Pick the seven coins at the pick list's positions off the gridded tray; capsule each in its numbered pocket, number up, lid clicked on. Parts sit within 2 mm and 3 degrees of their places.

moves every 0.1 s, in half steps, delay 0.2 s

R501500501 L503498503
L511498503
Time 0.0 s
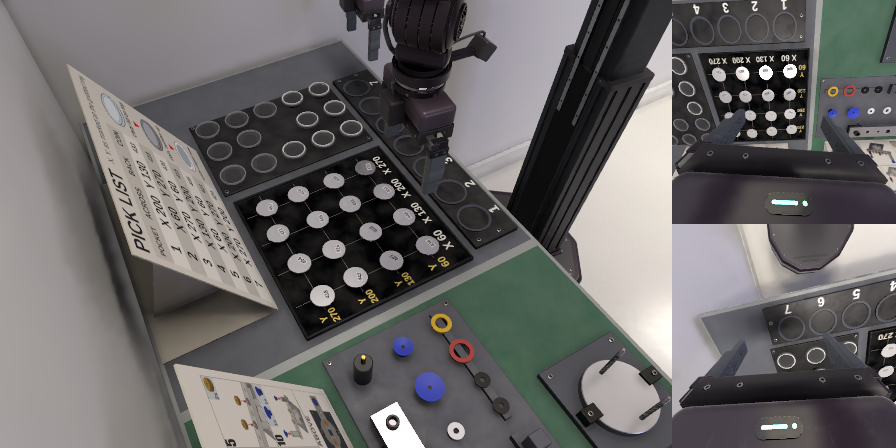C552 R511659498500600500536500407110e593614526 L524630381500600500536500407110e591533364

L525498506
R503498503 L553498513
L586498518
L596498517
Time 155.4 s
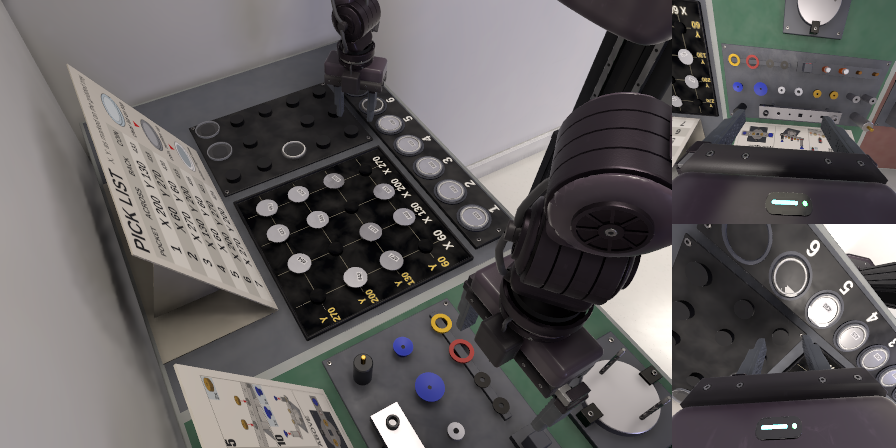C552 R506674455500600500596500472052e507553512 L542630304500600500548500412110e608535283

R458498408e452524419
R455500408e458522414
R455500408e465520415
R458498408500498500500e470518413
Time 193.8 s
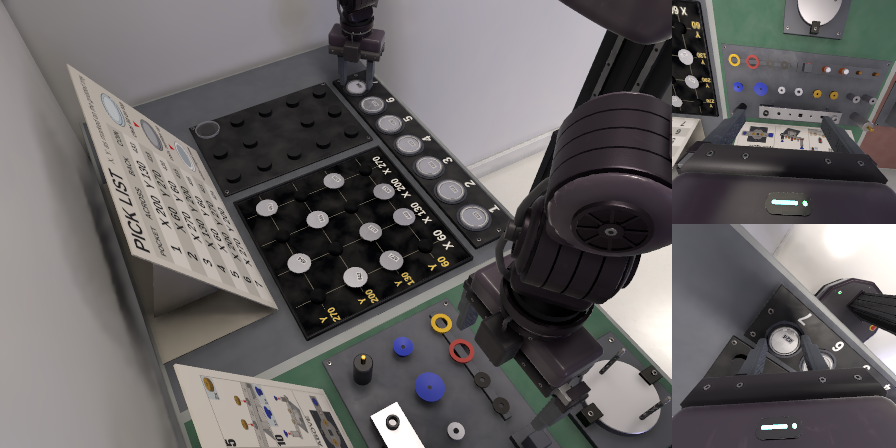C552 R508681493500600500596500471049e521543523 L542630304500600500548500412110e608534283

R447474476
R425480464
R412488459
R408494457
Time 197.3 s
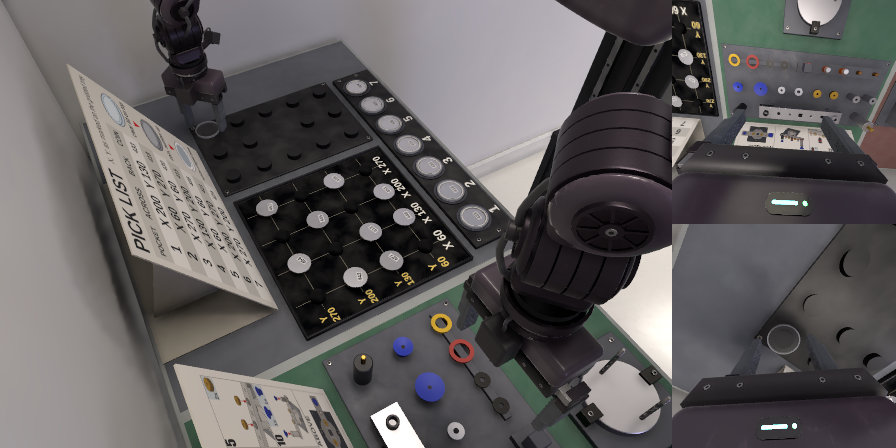C552 R429681458501600500596499471064e489566473 L542630304500600500548500412110e608535283

hold
R504498502501498501478
hold
R503500500500500500500
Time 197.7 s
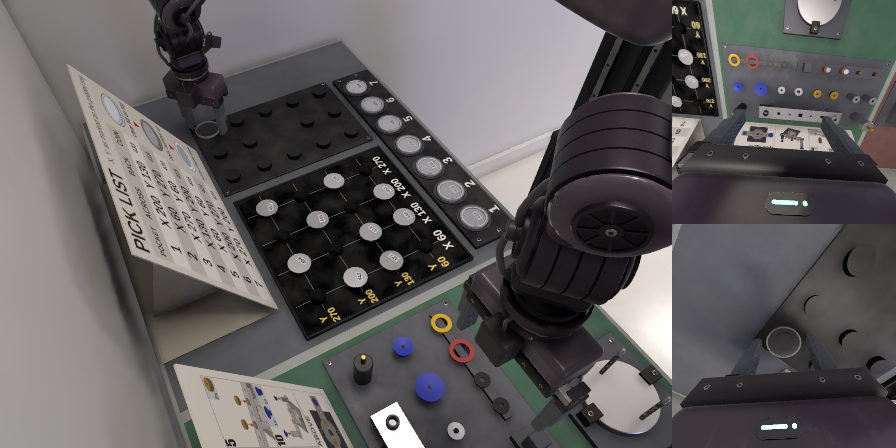C552 R429682458500600500596500471064e489567472 L542630304500600500548500412110e608535283

hold
hold
hold
hold
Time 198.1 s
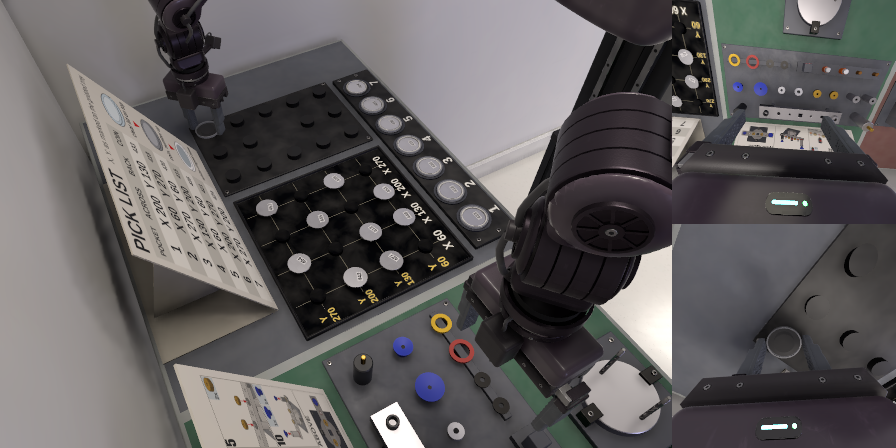C552 R429683458500600500596500471051e489568471 L542630304500600500548500412110e608535283

hold
R504490502
R507480502
R517472506
R533468515
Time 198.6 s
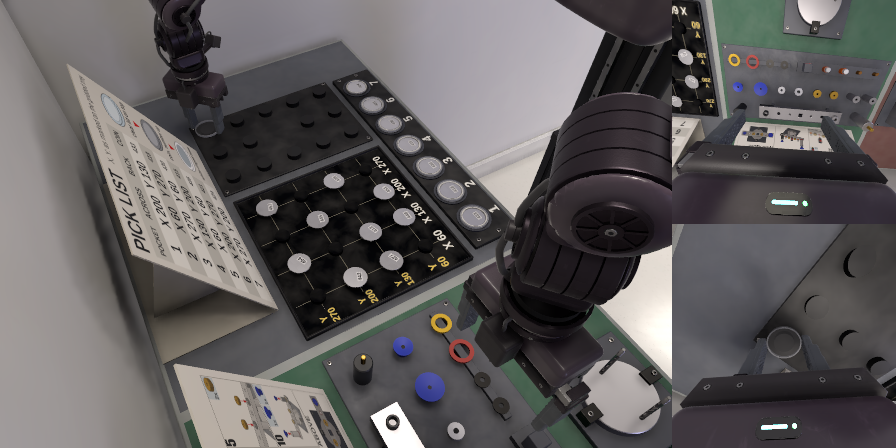C552 R429681458500600500596500471050e489567472 L542630304500600500548500412110e608535283

R559470527
R582476535
R592484540e535468585
R596492541e537470572
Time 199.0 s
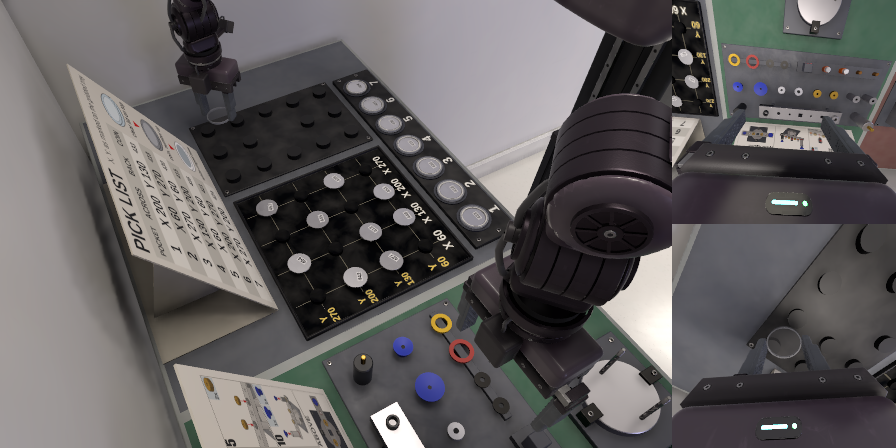C552 R439675462500600501596500471050e491560486 L542630304500600500548500412110e608535283

R598498540
R596500541
R595500540
R596498541
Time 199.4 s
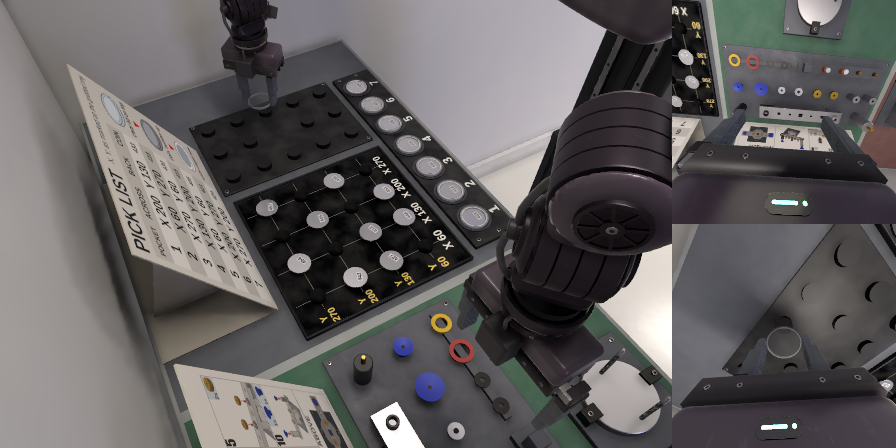C552 R460674471500600501596500471050e501554504 L542630304500600500548500412110e608534283

R595498543
R595498543
R596500541
R595500540
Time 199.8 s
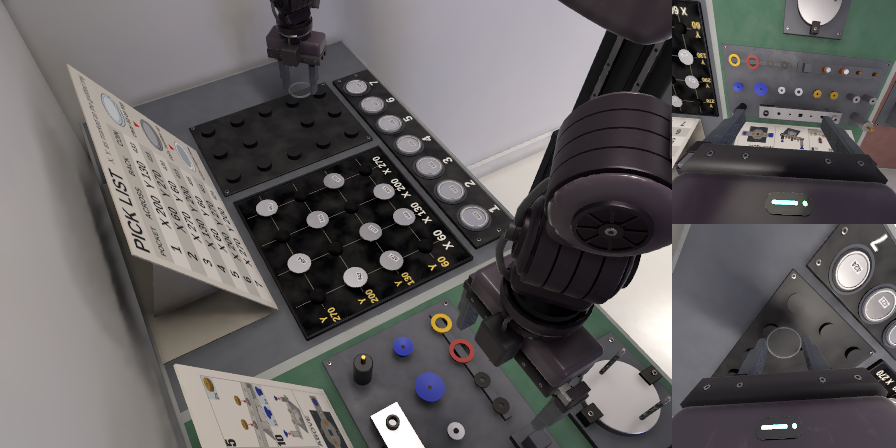C552 R481674480500600501596500471050e512548516 L542630304500600500548500412110e608534283

R587502537
R578508534
R560512526
R543514520
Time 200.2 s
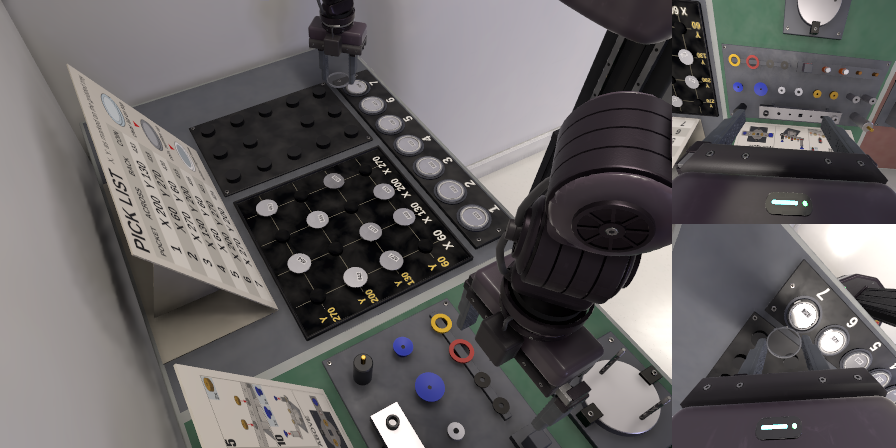C552 R501675489500600501596500471050e522542523 L542630304500600500548500412110e608534283

R525512512
R513506505
hold
R503500500
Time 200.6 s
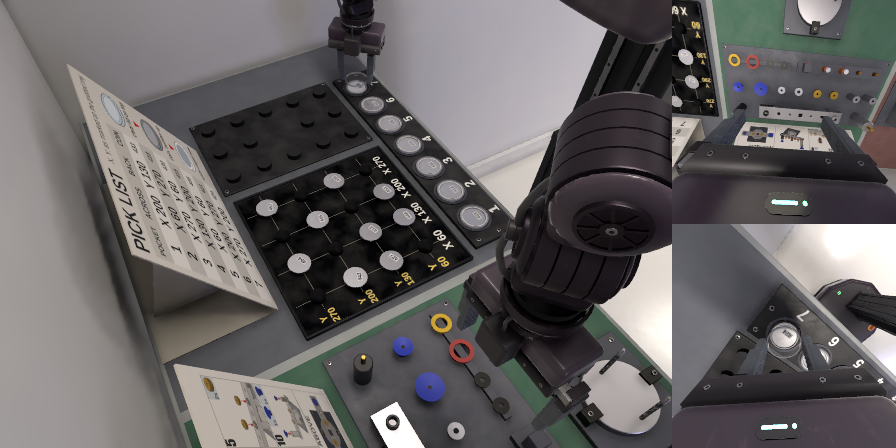C552 R509677492500600500596500471050e524541524 L542630304500600500548500412110e608534283

hold
hold
R503508500
R501516501
R503516500
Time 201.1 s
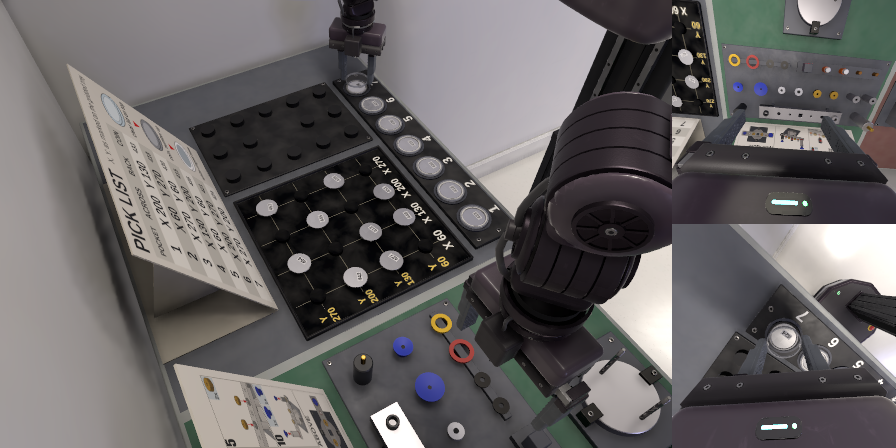C552 R509678493500600500596500471050e524541524 L542630304500600500548500412110e608534283

R501512499
R500508500
R503506500
R503508500
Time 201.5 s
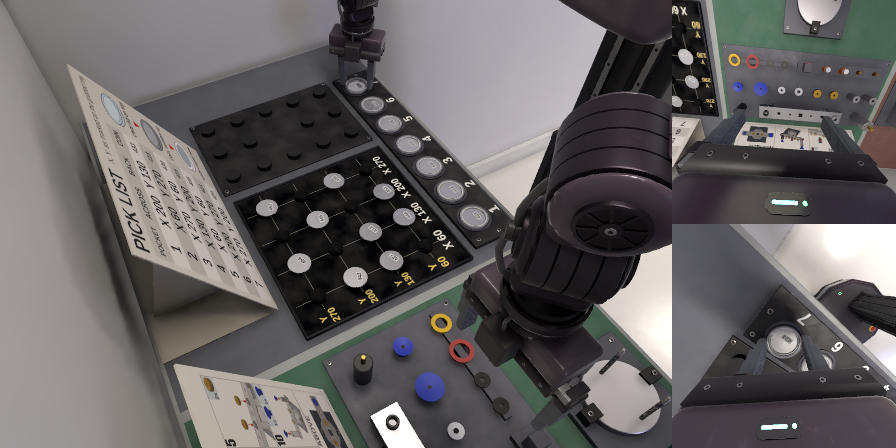C552 R509681493500600500596500471050e521543523 L542630304500600500548500412110e608534283

R503510500
R503514500
R503518500
R503518500
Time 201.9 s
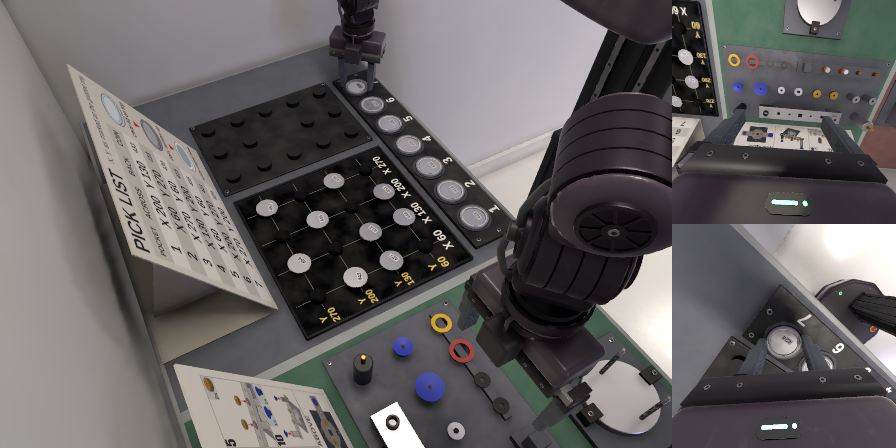C552 R509682493500600501596500471050e520544523 L542630304500600500548500412110e608534283

hold
hold
R503508500
R503500500499500499510
hold
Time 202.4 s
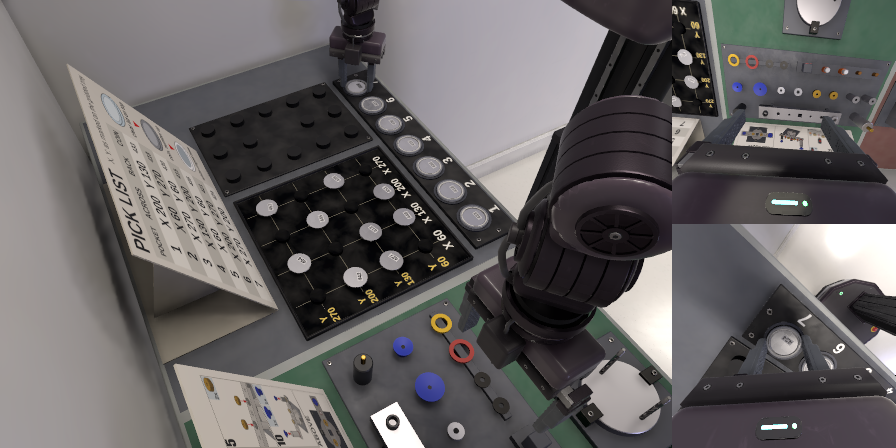C552 R509682493500600501596501471050e520544522 L542630303500600500548500412110e607534284

R503500500
hold
hold
hold
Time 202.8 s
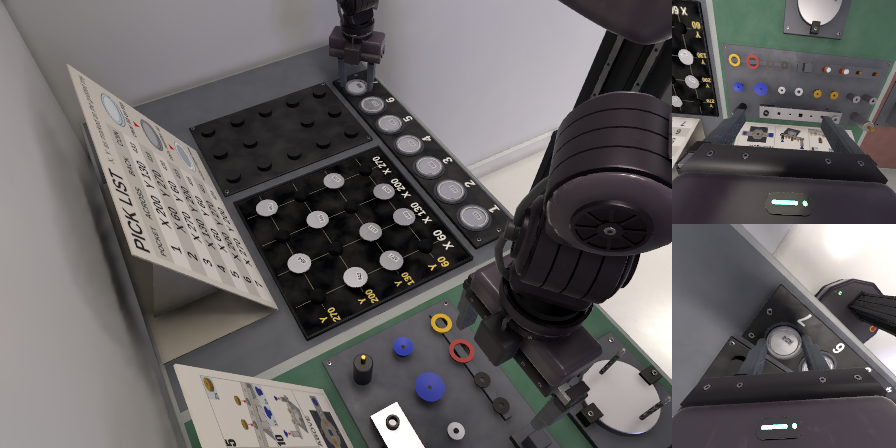C552 R509682493500600500596500471051e521544523 L542630304500600500548500412110e608534283

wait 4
R500498500
hold
hold
hold
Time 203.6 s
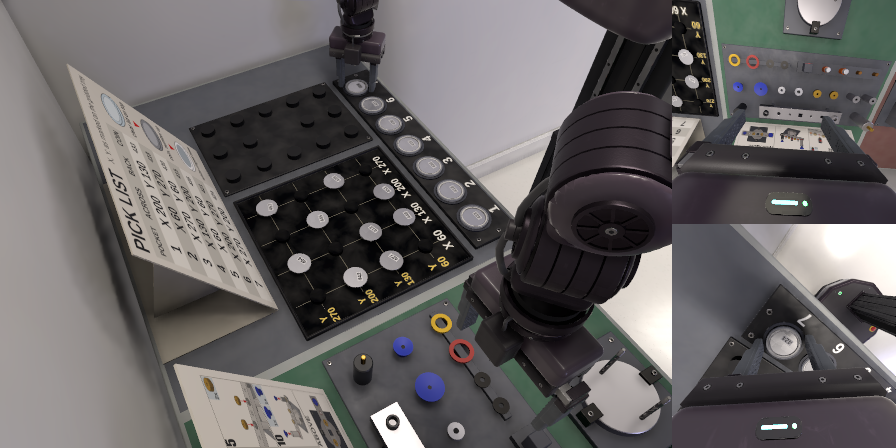C552 R509683493500600500596500471060e520544523 L542630304500600500548500412110e608534283

R503486500
R503472500
R503456497497506500500
R503444489496512498540e540470523
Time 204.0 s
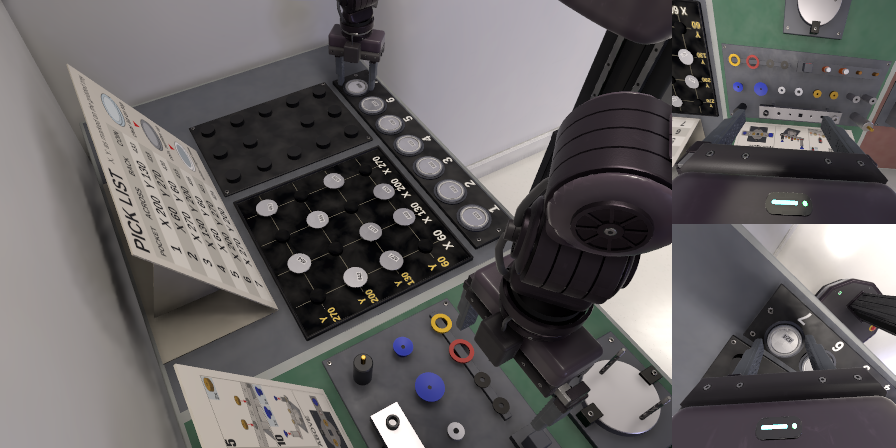C552 R508680493500600500596500471060e521543523 L542630304500600500548500412110e608534283

R501438480496520496500
R502438473493528493500
R502438473490532493500
R499442473492530494500
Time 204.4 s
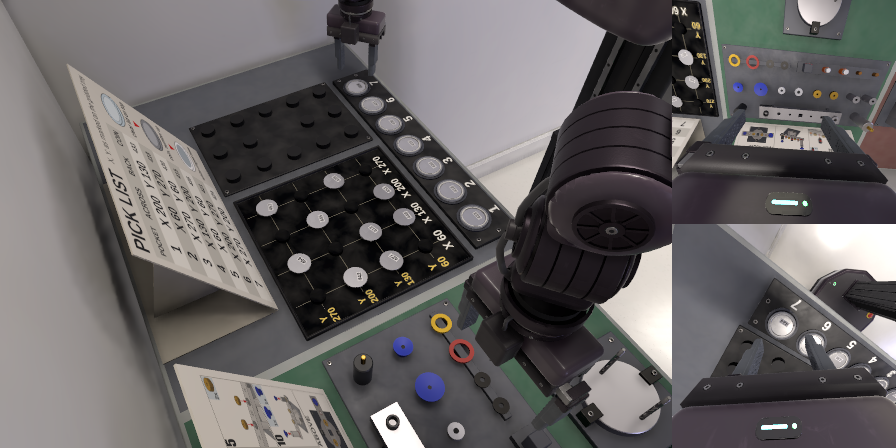C552 R508668490502600497592497460066e529537527 L542630304500600500548500412110e608535283

R502450479495522494500
R502460484496516496500
R503474492497510497500
R502486496
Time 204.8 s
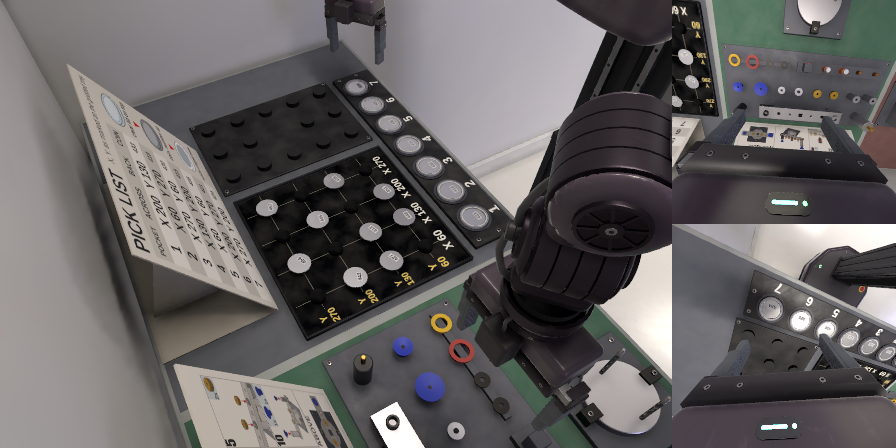C552 R508656484505599491582490443100e537532529 L542630304500600500548500412110e608535283

hold
hold
hold
hold
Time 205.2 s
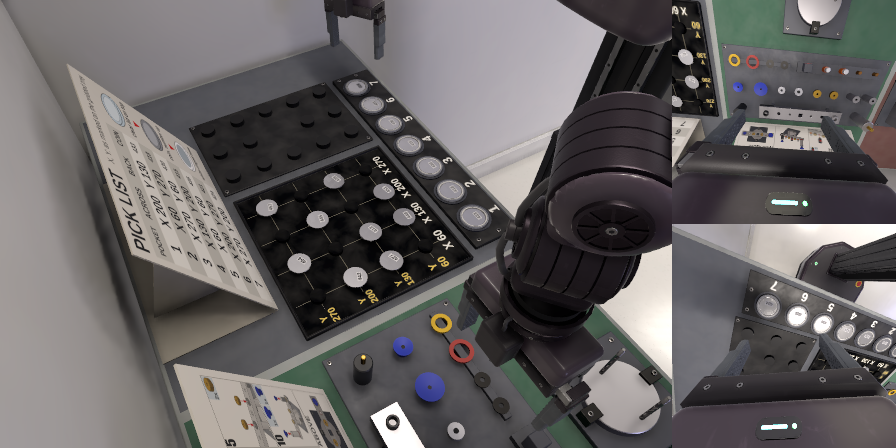C552 R508654483506599490580489441100e539531529 L542630304500600500548500412110e608535283

hold
hold
hold
hold
